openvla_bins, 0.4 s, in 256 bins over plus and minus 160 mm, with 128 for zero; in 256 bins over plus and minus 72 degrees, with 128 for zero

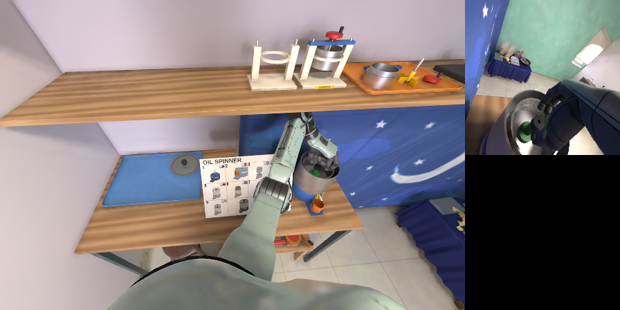R 399 38 793, 10 72 69, 84 31 -44, 46, tips 19 24 148, 31 89 150, 8 89 150, -13 49 79. Base. Head -30 47. Camera 1628, 0 -68 -73

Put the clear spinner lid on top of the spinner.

121 106 121 130 128 102 101 128 128 128 128 128 128 128 128 128 128 128 128 128 128 128 128 128
